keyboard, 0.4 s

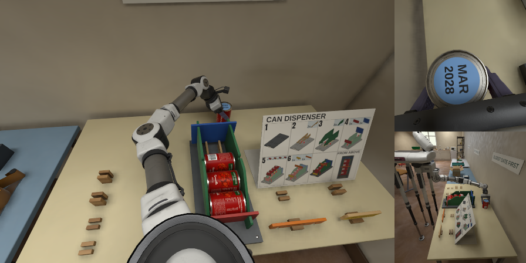R 145 581 660, 60 80 7, 11 1 -99, 75. Base. Head -5 48. Camera 651, 0 74 67, 100 0 0

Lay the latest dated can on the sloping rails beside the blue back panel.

> a1 l1 z13
